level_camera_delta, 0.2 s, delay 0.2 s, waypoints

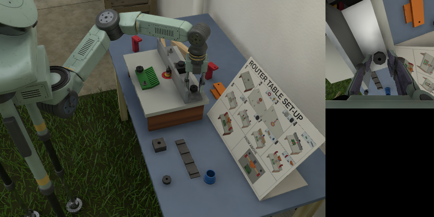R 135 862 986, 0 100 0, 100 0 -4, 42. Base. Camera 1030, 0 71 70, 100 -1 0

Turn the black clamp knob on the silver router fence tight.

R500501500500443500500 B501501500
